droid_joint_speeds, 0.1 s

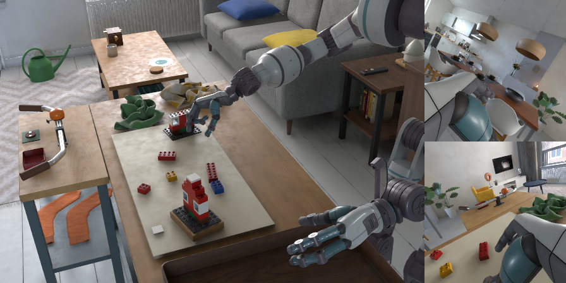R joints -33 43 33 116 20 -36 98, 447 -646 106, 66 27 -70, 38 -92 1, 35, tips 21 20 153, 21 96 154, 9 54 92. L joints 28 25 -17 114 12 -41 83, 762 120 287, 57 -72 -39, -82 -53 -22, 119, tips 21 14 152, 30 -130 154, 6 -130 154. Torso joints 546. Base. Camera 1413 649 1030, -53 -67 -52, -77 64 -4

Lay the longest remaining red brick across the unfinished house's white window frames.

[-0.08, 0.46, -0.29, -0.05, 0.29, 0.33, -0.29, 0.71, 0.000, 0.000, 0.000, 0.000, 0.000, 0.000, 0.000, 0.000, 0.000, 0.00, 0.00, 0.00, 0.00, 0.00, 0.00, 0.00, 0.00, 0.000, 0.000, 0.000, 0.000, 0.000, 0.000, 0.000, 0.000, 0.000, 0.000, 0.000, 0.000, 0.00]
